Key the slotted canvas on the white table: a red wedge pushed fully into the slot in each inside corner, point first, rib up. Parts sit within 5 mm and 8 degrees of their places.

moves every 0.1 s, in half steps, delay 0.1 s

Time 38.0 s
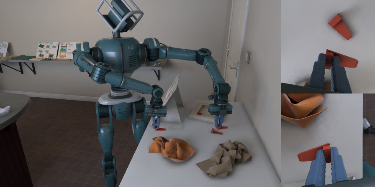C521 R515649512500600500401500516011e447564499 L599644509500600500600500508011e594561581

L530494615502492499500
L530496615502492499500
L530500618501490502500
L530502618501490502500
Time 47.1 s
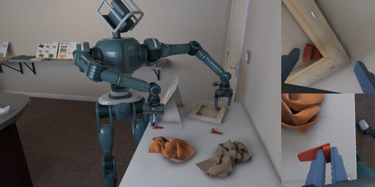C521 R508642506500600500401500516011e439559494 L638653591500600499597500526094e587556628

R414448434 L500452500
R412460431 L500456500
R410468427 L499448498503500501500
R408474426 L500450500
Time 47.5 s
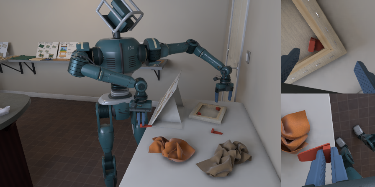C521 R490633491500600500401500516011e419552488 L638643591500600500597500526094e584554632

R406480427 L499464498
R406488427 L500482500
R406494427500500500500e414488504
R407500425 L500498500e499504503
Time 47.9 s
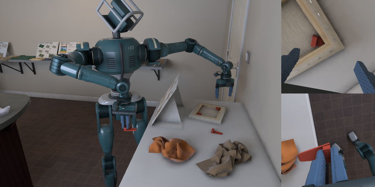C521 R471630476500600500401500516011e400549487 L638637591500600500597500526094e584552634

R407506425 L500500500
R412514431
R420516438
R439518453
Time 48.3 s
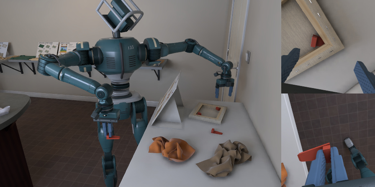C521 R452632461500600500401500516011e387551489 L638637591500600500597500526094e583553634

R461516468
R480510483
R495504494500500500500
hold
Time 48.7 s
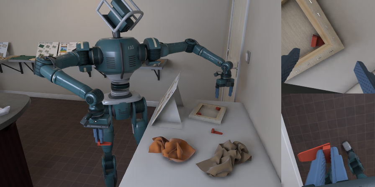C521 R447634457500600500401500516011e384552490 L638637591500600500597500526094e583553634

hold
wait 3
B500500503
B500501509
B500501517
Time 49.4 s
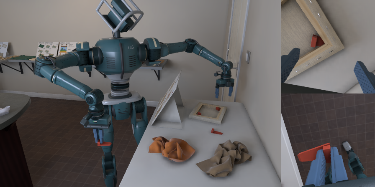C521 R448634456500600500401500516011e386552489 L638637592500600500596500526094e583553635

B499501525
B499501531
B499502538
B500503544
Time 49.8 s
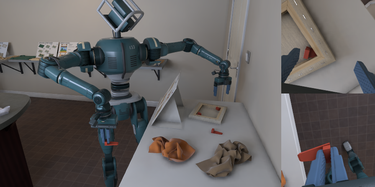C521 R457634456500600500400500510011e392552485 L638637603500600500595500532094e581553643

R500500500 B500503550
B499503555
B499503561
B499504567
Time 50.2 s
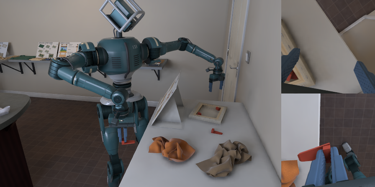C521 R480634459500600500400500493011e414552476 L634637633500600500588500547094e570553665

B499504571
B499504575
B499504578
B499505582
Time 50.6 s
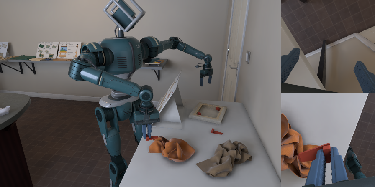C521 R508634467500600500404500473011e441552470 L623637670500600500576500565094e553553688

B499505584
B499505586
B498505587
B498505588
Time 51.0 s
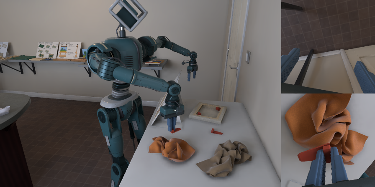C521 R539634484500600500413500450011e474552471 L601637709500600500558500581094e528553710

B498505588
B499504588
B499504587
B499505585
